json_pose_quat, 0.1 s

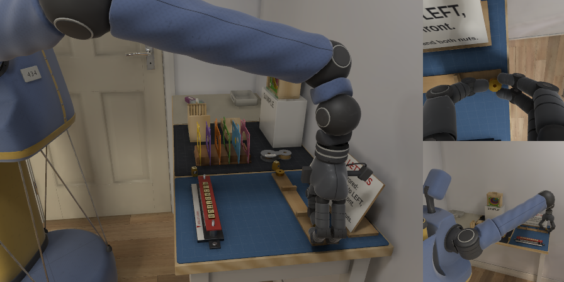R 984 -452 24, 0 -1 -100, 3 -100 1, 13, tips 0 -19 158, 15 16 160, -15 16 160. Base. Camera 792 -1012 481, -6 91 -41, 100 7 0
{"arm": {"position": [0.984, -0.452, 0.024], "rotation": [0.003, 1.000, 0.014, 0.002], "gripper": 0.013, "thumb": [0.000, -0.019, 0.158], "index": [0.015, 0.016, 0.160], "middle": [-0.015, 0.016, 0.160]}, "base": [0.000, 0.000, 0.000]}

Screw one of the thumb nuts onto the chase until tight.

{"arm": {"position": [0.964, -0.453, 0.062], "rotation": [0.003, 0.999, 0.040, 0.002], "gripper": 0.000, "thumb": [0.000, -0.016, 0.157], "index": [0.015, 0.011, 0.158], "middle": [-0.015, 0.012, 0.158]}}
